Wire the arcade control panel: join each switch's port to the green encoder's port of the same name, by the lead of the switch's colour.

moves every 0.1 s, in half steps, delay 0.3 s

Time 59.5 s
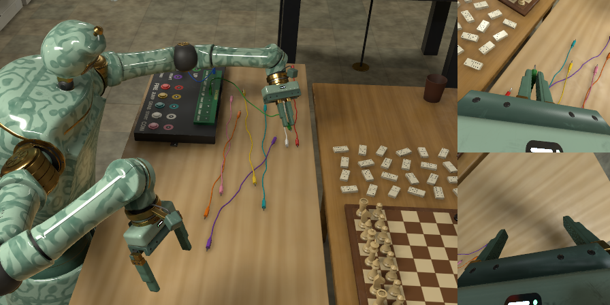C538 R478714438531594485455500411110e402694418 L550735607519575436404500471010e468702655

L426496609533516508500
L424502611533516508500
L426504609532514507500
L426504609533514505500
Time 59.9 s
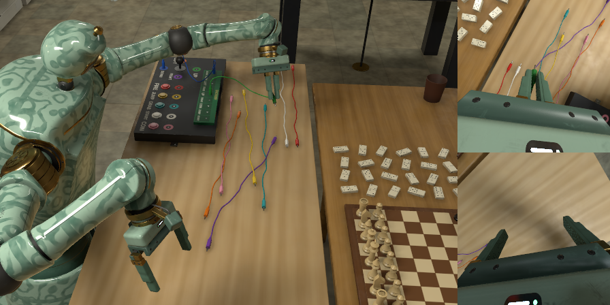C538 R478714438531594485455500411110e402694418 L538727625511587452402501480010e463695663

L426504609534516504500
L427504610532516503500
L426502612532514503500
L429500611532514503500
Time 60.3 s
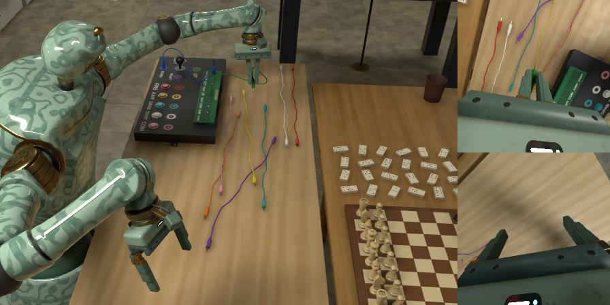C538 R478714438531594485455500411110e402694418 L522727649503597474400501491010e451693675

L429502611533514501500
L429502611534514499500
L429500611533514498500
L429500611533516498500
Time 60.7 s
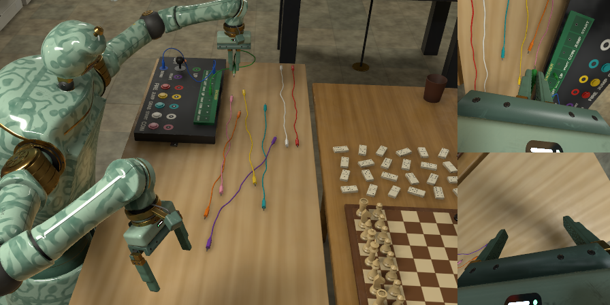C538 R478714438531594485455500411110e402694418 L507728673501600498400501502010e438693684

L430500610533514498500
L430500610532514495500
L434508607533514494500
L436520604533514494500
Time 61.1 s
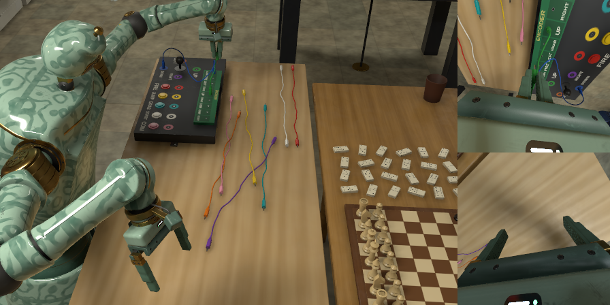C538 R478714438531594485455500411110e402694418 L492728697504597522401501514010e421697691

L447548585531514494500
L462574563527512492500e420528496
L480578537519508494500e450524495
L493568514508504496500e478514497
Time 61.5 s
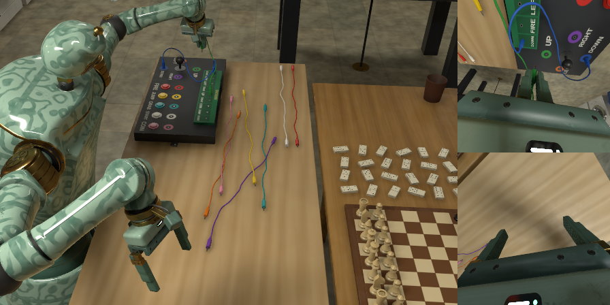C538 R478714438531594485455500411110e402694418 L477730721512589545403500524010e401702694

L497558505
L496544502500500500500
L497524501
hold
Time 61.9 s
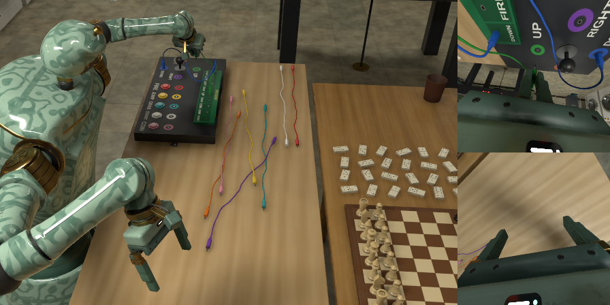C538 R478714438531594485455500411110e402693418 L472747730518581556405500531010e389707693

hold
hold
L502504501
L503510502
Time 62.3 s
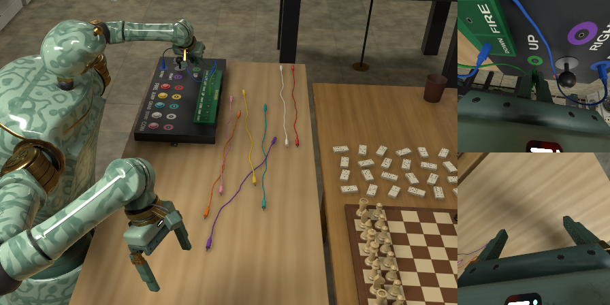C538 R478714438531594485455500411110e402693418 L471752730518581556405500531010e389706693

L501510503
L499508502
L500508500
L500508500
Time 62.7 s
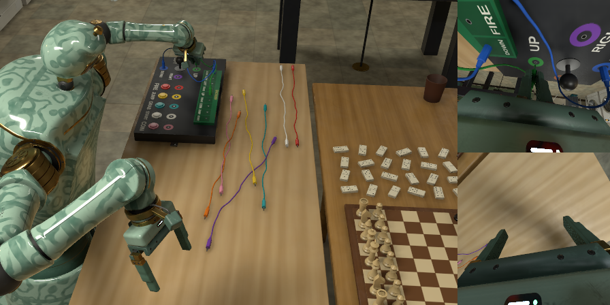C538 R478714438531594485455500411110e402693418 L472753730518581556405500530010e390706693

L498508499
L500510500
hold
L499504502
